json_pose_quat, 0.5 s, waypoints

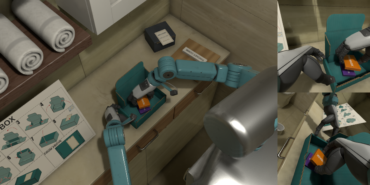R 508 -70 928, 11 -7 -99, 45 89 -1, 45, tips 15 14 124, 21 73 125, 4 74 125. L 513 30 930, 0 -63 -78, -100 -4 3, 70, tips 17 -4 124, 23 -88 125, 4 -90 125. Base. Camera 30 366 2010, 40 -35 -84, -71 -71 -4
{"right": {"position": [0.508, -0.070, 0.928], "rotation": [0.063, 0.233, 0.970, -0.019], "gripper": 0.045, "thumb": [0.015, 0.014, 0.124], "index": [0.021, 0.073, 0.125], "middle": [0.004, 0.074, 0.125]}, "left": {"position": [0.513, 0.030, 0.930], "rotation": [0.241, 0.684, -0.650, 0.229], "gripper": 0.070, "thumb": [0.017, -0.004, 0.124], "index": [0.023, -0.088, 0.125], "middle": [0.004, -0.090, 0.125]}, "base": [0.000, 0.000, 0.000]}

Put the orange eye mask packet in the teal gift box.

{"right": {"position": [0.512, -0.069, 0.891], "rotation": [0.065, 0.234, 0.970, -0.017], "gripper": 0.030, "thumb": [0.016, 0.022, 0.123], "index": [0.021, 0.068, 0.124], "middle": [0.004, 0.070, 0.124]}, "left": {"position": [0.510, 0.027, 0.915], "rotation": [0.241, 0.689, -0.648, 0.218], "thumb": [0.015, -0.005, 0.124], "index": [0.021, -0.090, 0.125]}}
